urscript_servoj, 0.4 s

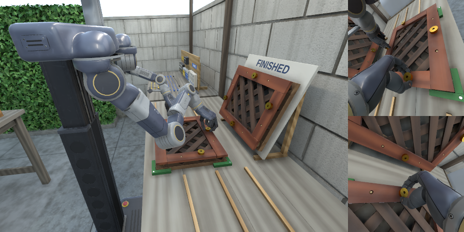R joints -20 41 -45 73 -9 -99 82, 486 73 72, 0 0 -100, 91 -42 0, 21, tips 14 28 124, 24 65 126, 7 63 125, -10 43 56, -22 42 51. L joints 101 76 -120 118 91 -44 -51, 305 253 75, 0 0 -100, -50 87 0, 22, tips 15 -28 124, 24 -65 125, 6 -64 125, -10 -43 56, -22 -42 51. Torso joints 633. Base. Camera 221 -696 536, 9 90 -43, 99 -12 -4
servoj([-0.3540, 0.7085, -0.7864, 1.2781, -0.1635, -1.7354, 1.4227]) # right
rq_move(199) # right
set_thumb([0.014, 0.028, 0.124]) # right
set_index([0.024, 0.065, 0.126]) # right
set_middle([0.007, 0.063, 0.125]) # right
set_ring([-0.010, 0.043, 0.056]) # right
set_little([-0.022, 0.042, 0.051]) # right
servoj([1.7647, 1.3253, -2.0961, 2.0579, 1.5958, -0.7641, -0.8939]) # left
rq_move(198) # left
set_thumb([0.015, -0.028, 0.124]) # left
set_index([0.024, -0.065, 0.125]) # left
set_middle([0.006, -0.064, 0.125]) # left
set_ring([-0.010, -0.043, 0.056]) # left
set_little([-0.022, -0.042, 0.051]) # left
set_torso([0.633])
set_base([0.000, 0.000, 0.0000])

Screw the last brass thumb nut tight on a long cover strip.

servoj([-0.3531, 0.7093, -0.7858, 1.2768, -0.1624, -1.7328, 1.4211]) # right
rq_move(238) # right
set_thumb([0.017, 0.035, 0.122]) # right
set_index([0.023, 0.062, 0.125]) # right
set_middle([0.007, 0.062, 0.125]) # right
set_ring([-0.010, 0.042, 0.057]) # right
servoj([1.7641, 1.3209, -2.0976, 2.0509, 1.5984, -0.7647, -0.9012]) # left
rq_move(237) # left
set_thumb([0.018, -0.042, 0.120]) # left
set_index([0.022, -0.055, 0.123]) # left
set_middle([0.006, -0.061, 0.124]) # left
set_little([-0.021, -0.041, 0.051]) # left
set_base([0.000, 0.000, -0.0002])
